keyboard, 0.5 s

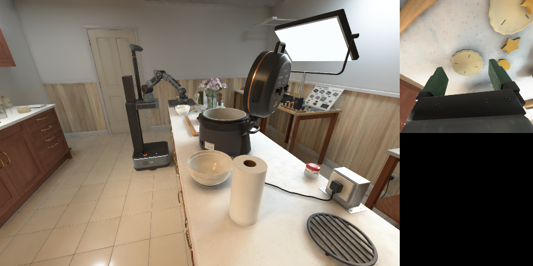R -206 504 1960, 0 100 0, 97 0 -23, 84. Base. Camera 545, 0 40 92, 100 1 0

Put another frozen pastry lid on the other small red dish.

> a1 f21 s3 q10
